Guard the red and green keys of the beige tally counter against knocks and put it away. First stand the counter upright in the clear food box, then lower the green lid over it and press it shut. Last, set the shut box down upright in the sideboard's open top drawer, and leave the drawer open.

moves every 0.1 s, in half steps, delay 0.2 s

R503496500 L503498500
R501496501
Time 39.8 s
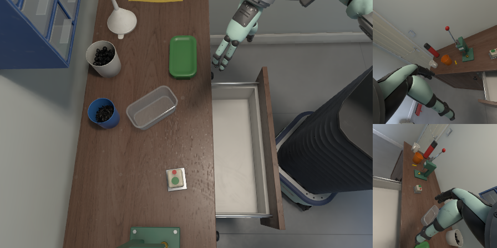C572 R521620332500600500430500428081t513490603i518589604m503590605e561608410 L573594238500600500569500572081t513510603i518411604m503410605e655556218

R494498503499500499500
R485502505496498499500e494518497
R471508508491498497500e491530495
R457516511490496496500e487538491
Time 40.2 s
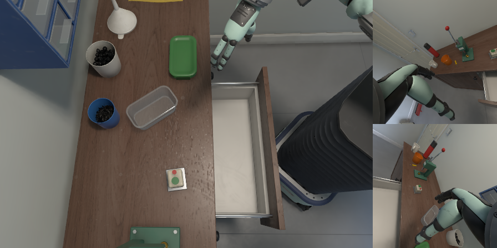C572 R520620332501600499431500428081t513490603i518589604m503590605e561609410 L573594238500600500569500572081t513510603i518411604m503410605e655556218

R447526510488494495500e483546486
R441536505487492493500e478556480 Le499502499
R435550497486488492500e470566467
R433564481486484492500e464568456
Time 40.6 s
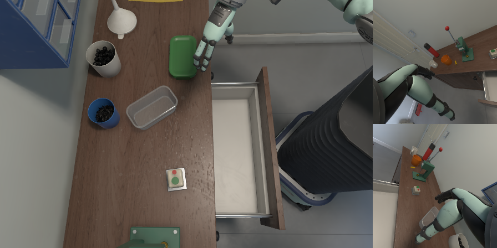C572 R509625334506599491433497425081t513490603i518589604m503590605e559617408 L573594238500600500569500572081t513510603i518411604m503410605e655557218

R435580464487478493500e460570443 L506498500
R440588441488474495500e454564430
R447588416489470498500e450552418
R459588397493466502500
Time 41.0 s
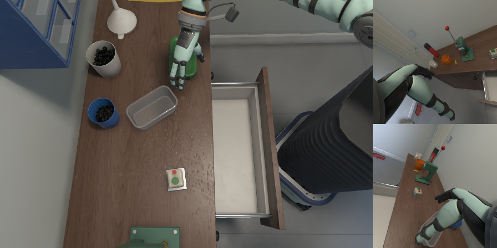C572 R494641328515597483445494417081t513490603i518589604m503590605e551631399 L573594238500600500569500572081t513510603i518411604m503410605e655557218

R472580384497462506500e451536394
R483568375500460508500e453518388
R494554374502462513500e459504391
R501538381505462518500e466492395
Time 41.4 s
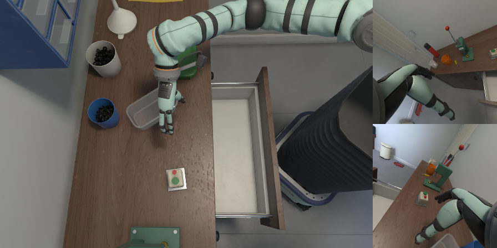C572 R486661304520597485470491405081t513490603i518589604m503590605e540640378 L573594238500600500569500572081t513510603i518411604m503410605e655556218

R503524394506464520500e474482402
R504512408508468521500e478476412
R504502425508474521500e485476426
R504496443506480517500e491476439
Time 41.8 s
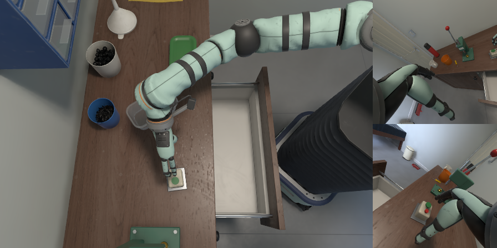C572 R485670280512599494499494400081t513490603i518589604m503590605e532638356 L573594238500600500569500572081t513510603i518411604m503410605e655556218

R501494460503484514500e496480455
R502494477502490510500e498488470
R503494491
hold
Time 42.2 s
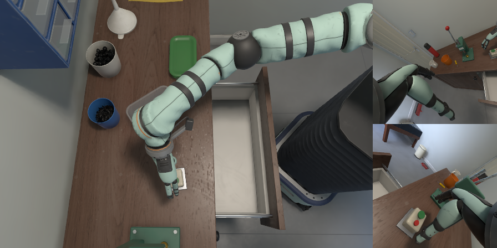C572 R484670268501600499514499401081t513490603i518589604m503590605e530633343 L573594238500600500569500572081t513510603i518411604m503410605e655556218

hold
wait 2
R506492500
R507490501
hold
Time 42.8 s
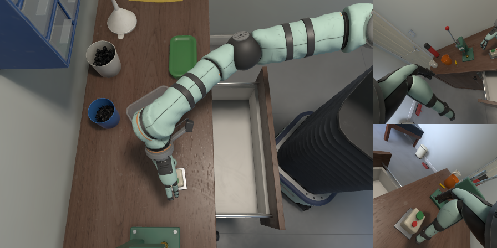C572 R484670268500600500515500401081t513490603i518589604m503590605e530633342 L573594238500600500569499572081t513510603i518411604m503410605e655556218

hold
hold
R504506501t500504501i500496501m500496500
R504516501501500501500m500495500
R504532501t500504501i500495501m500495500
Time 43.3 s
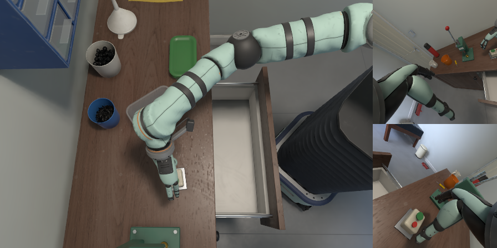C572 R484669268500600500515500401081t513490603i518589604m503590605e529632342 L573594238500600500569500572081t513510603i518411604m503410605e655556218

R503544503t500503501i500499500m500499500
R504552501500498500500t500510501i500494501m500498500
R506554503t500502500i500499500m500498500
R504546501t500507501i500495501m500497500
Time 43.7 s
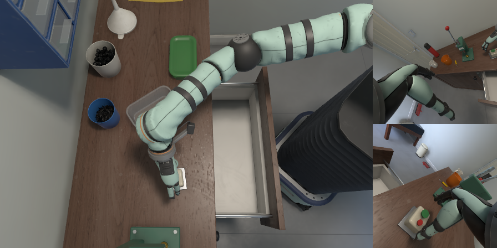C572 R485676268500600500515500401078t513494604i518584605m503585605e530636342 L573594238500600500569500572081t513510603i518411604m503410605e655556218

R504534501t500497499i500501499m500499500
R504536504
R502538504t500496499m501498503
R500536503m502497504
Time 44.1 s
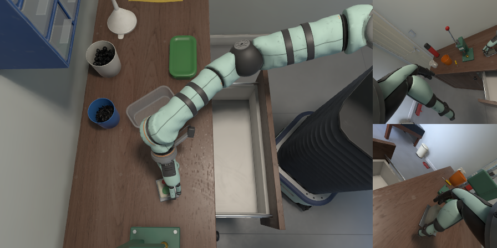C572 R485684268500600498515498401070t513500605i518580606m503584603e532640341 L574594238500600500569500572081t513510603i518411604m503410605e655556218

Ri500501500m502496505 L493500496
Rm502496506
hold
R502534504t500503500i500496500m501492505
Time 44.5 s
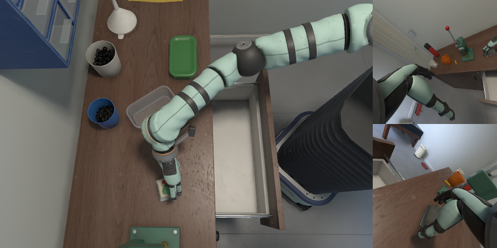C572 R485685268499600495515495401075t513496604i518582605m503584601e532641341 L574594238500600500569500572081t513510603i518411604m503410605e655557218

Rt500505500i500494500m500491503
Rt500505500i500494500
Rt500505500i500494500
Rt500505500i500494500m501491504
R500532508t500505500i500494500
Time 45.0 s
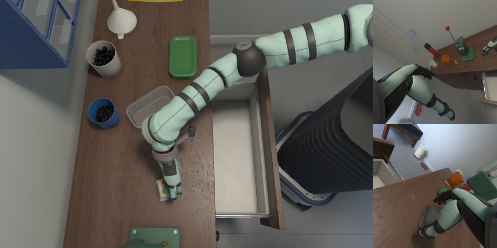C572 R485685268499600494515494401067t513500605i518578605m503582601e532641340 L574594238500600500569500572081t513510603i518411604m503410605e655557218

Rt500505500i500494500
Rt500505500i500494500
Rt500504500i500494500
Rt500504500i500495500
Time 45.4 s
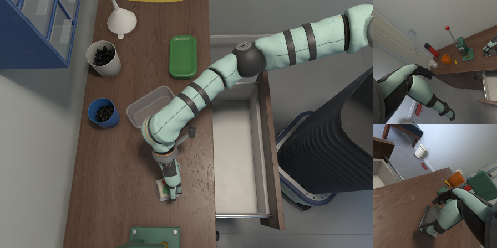C572 R485685267499600494516495401058t513506604i518571605m503581601e532641340 L574594238500600500569500572081t513510603i518411604m503410605e655557218

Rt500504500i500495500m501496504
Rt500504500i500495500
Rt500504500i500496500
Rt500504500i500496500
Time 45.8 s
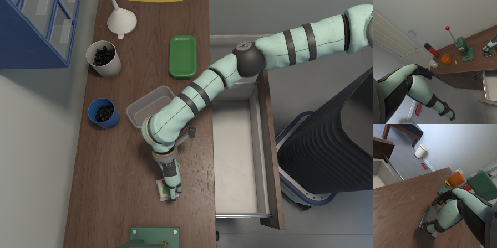C572 R485685267499600494516495401050t513510605i518564605m503581601e532641340 L574594238500600500569500572081t513510603i518411604m503410605e655557218

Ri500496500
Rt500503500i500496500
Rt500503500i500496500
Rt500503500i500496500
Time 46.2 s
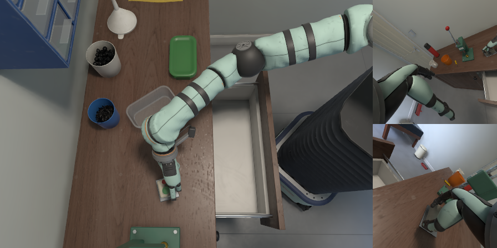C572 R485685268499600495516495401044t513514605i518559605m503583600e532641340 L574594238500600500569500572081t513510603i518411604m503410605e655557218

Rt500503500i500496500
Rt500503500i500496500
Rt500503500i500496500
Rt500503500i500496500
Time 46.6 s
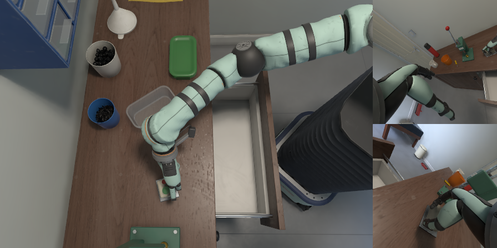C572 R485685268499600495516495401039t513517605i518554605m503583600e532641340 L574594238500600500569500572081t513510603i518411604m503410605e655557218

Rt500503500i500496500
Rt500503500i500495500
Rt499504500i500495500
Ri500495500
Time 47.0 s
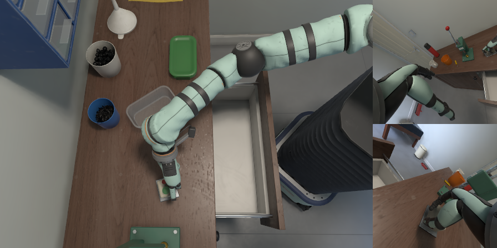C572 R485685268499600495516495401033t513521605i518550605m503583600e532641340 L574594238500600500569500572081t513510603i518411604m503410605e655557218

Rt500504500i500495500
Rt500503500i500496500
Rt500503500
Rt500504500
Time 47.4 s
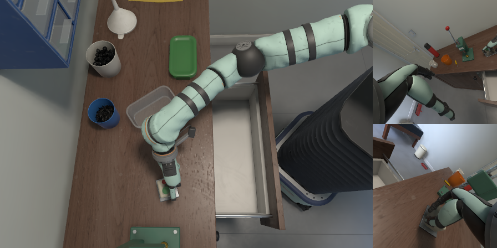C572 R485685268499600495516495401027t513524605i518544606m503583600e532641340 L574594238500600500569500572081t513510603i518411604m503410605e655557218

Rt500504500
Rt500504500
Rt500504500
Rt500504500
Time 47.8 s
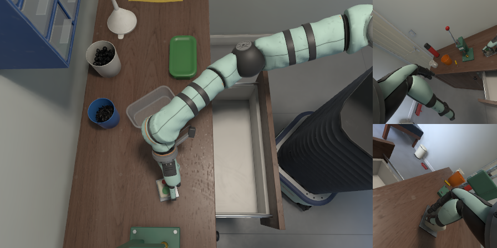C572 R485685268499600495516495401022t513528605i518542605m503583600e532641340 L574594238500600500569500572081t513510603i518411604m503410605e655557218

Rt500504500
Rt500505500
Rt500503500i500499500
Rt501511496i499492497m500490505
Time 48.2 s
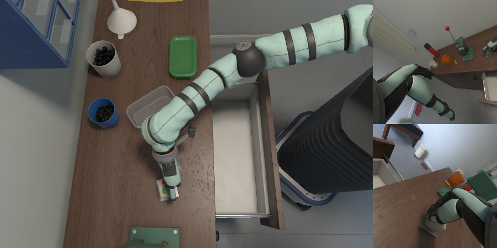C572 R485685268499600495516495401018t513532605i518542605m503583600e532641340 L574594238500600500569500572081t513510603i518411604m503410605e655557218

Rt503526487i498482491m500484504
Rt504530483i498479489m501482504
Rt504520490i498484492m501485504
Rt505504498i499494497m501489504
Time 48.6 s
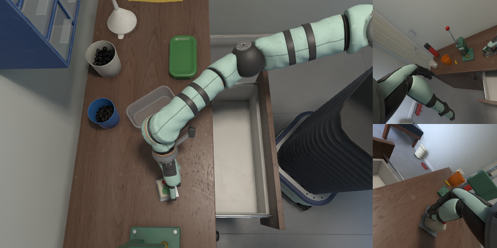C572 R485685267499600495516495401013t511537604i518542605m503582600e532641340 L574594238500600500569500572081t513510603i518411604m503410605e655557218

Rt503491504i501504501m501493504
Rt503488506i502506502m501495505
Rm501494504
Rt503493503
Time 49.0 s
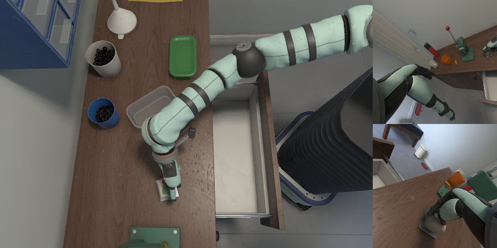C572 R485685267499600495516495401000t508546600i516535602m503580601e532641340 L574594238500600500569500572081t513510603i518411604m503410605e655557218

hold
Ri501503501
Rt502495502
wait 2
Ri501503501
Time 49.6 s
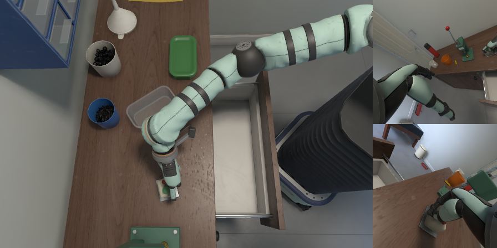C572 R485685267499600495516495401007t509540602i518537603m503582601e532641340 L574594238500600500569500572081t513510603i518411604m503410605e655557218

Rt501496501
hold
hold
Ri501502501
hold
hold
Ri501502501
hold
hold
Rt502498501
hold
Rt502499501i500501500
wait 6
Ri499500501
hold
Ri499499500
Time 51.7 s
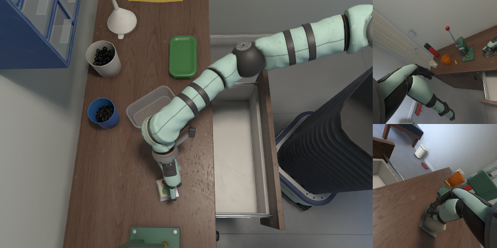C572 R485685267499600495516495401010t510538603i520540603m503582601e532641340 L574594238500600500569500572081t513510603i518411604m503410605e655557218

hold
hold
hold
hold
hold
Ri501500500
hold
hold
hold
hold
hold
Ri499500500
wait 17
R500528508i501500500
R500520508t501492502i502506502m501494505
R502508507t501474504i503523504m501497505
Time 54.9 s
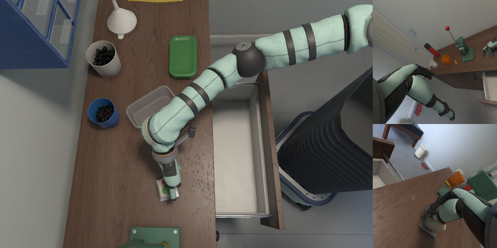C572 R485685267499600495516495401011t510538603i519540604m503582601e532641340 L574594238500600500569500572081t513510603i518411604m503410605e655557218

R502494504t500460502i501539502m501500504
R500480503t501464500i500536500m500501503
R501466501507500501500i499525497m500501502
R501458496504498504500i497511498
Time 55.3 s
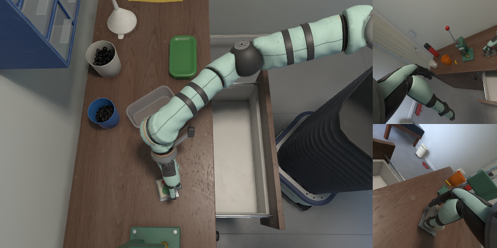C572 R485684268500600498516498401052t510511607i522566608m504583604e532640341 L573594238500600500569499572081t513510603i518411604m503410605e655557218

R497462492502494507500t501496499
R490474485498490511500
R485484481496488516500t501499500i499500500
R482490481498488517500t501500500i499500500
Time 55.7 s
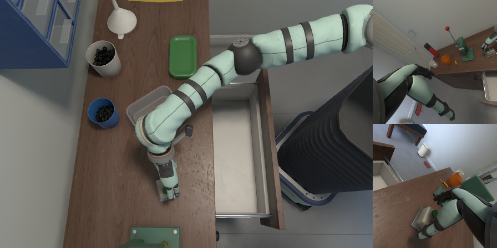C572 R483676267496600499519500402076t511495605i519584606m503584606e531636340 L573594238500600500569500572081t513510603i518411604m503410605e655556218

R485494484496488516500
R491496489496490513500
R494494495497494509500
hold
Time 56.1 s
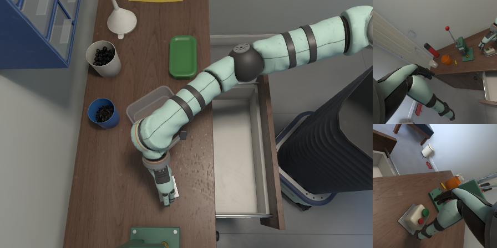C572 R478675263485599496528500404076t512495605i518584606m503584606e531635334 L573594238500600500569499572081t513510603i518411604m503410605e655556218

hold
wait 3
R506498500
hold
R503498500
